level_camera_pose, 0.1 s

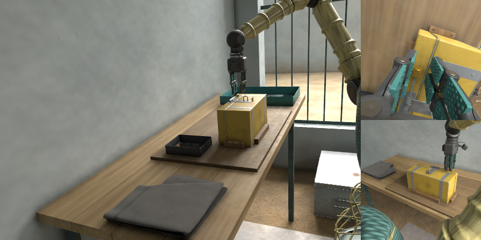R 247 319 1507, 0 100 -1, 89 0 -46, 26. Base. Camera 529, -3 28 96, 100 10 0
R562580627500600499589500454026 B500500500

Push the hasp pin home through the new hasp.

R562583627500600500589500454026
